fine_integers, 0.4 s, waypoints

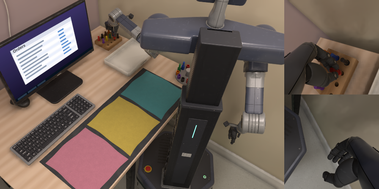R 62 -290 504, -30 0 -95, 95 0 -30, 30, tips 15 24 125, 21 69 125, 4 69 125, -12 70 122, -28 72 109. L 570 511 800, 0 0 -100, -89 -45 0, 2, tips 15 -38 125, 25 -53 126, 6 -56 125, -10 -43 56, -22 -42 51. Base. Camera -862 182 1843, 66 6 -74, 13 -99 4
6182,-28985,50377,-20546,-20596,3071,2981,1516,2434,12457,2082,6898,12546,430,6933,12520,-1214,7022,12158,-2754,7208,10943,56995,51083,80031,26742,-16471,-18,222,1487,-3774,12468,2457,-5349,12576,633,-5644,12504,-987,-4314,5554,-2168,-4151,5070,0,0,0

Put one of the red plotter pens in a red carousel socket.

6186,-29007,50357,-20545,-20597,3054,2952,1532,2431,12462,2080,6859,12529,427,6950,12574,-1218,7084,12163,-2704,7255,10941,56090,49460,84487,26740,-16472,-32,0,1607,-4962,12101,2210,-4777,12298,598,-5044,12227,-1000,-4343,5537,-2129,-4150,5066,-5,-3,-1
